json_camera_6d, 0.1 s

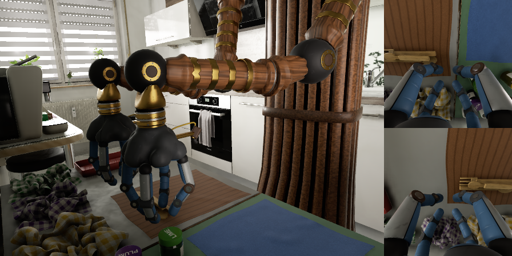R -212 134 745, 5 97 22, -15 22 -96, 40, tips 0 -30 179, 30 0 179, -1 29 179, -30 0 179. L -70 168 556, 6 97 22, 99 -2 -16, 39, tips 0 30 179, 30 0 179, 0 -29 179, -29 0 179. Base. Camera 1100, -5 -97 -22
{"right": {"position": [-0.212, 0.134, 0.745], "rotation": [0.988, -0.018, -0.153, -0.145, 0.223, -0.964], "gripper": 0.040, "thumb": [0.000, -0.030, 0.179], "index": [0.030, 0.000, 0.179], "middle": [-0.001, 0.029, 0.179], "ring": [-0.030, 0.000, 0.179]}, "left": {"position": [-0.070, 0.168, 0.556], "rotation": [0.147, -0.228, 0.963, 0.988, -0.021, -0.156], "gripper": 0.039, "thumb": [0.000, 0.030, 0.179], "index": [0.030, 0.000, 0.179], "middle": [0.000, -0.029, 0.179], "ring": [-0.029, 0.000, 0.179]}, "base": [0.000, 0.000, 0.000]}

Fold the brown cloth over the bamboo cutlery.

{"right": {"position": [-0.212, 0.135, 0.745], "rotation": [0.988, -0.017, -0.153, -0.145, 0.224, -0.964], "gripper": 0.040, "thumb": [0.000, -0.030, 0.179], "index": [0.030, 0.000, 0.179], "middle": [0.000, 0.029, 0.179], "ring": [-0.029, 0.000, 0.179]}, "left": {"position": [-0.071, 0.169, 0.556], "rotation": [0.147, -0.227, 0.963, 0.988, -0.018, -0.155], "gripper": 0.039, "thumb": [0.000, 0.030, 0.179], "index": [0.029, 0.000, 0.179], "middle": [0.000, -0.030, 0.179], "ring": [-0.030, 0.000, 0.179]}, "base": [0.000, 0.000, 0.000]}
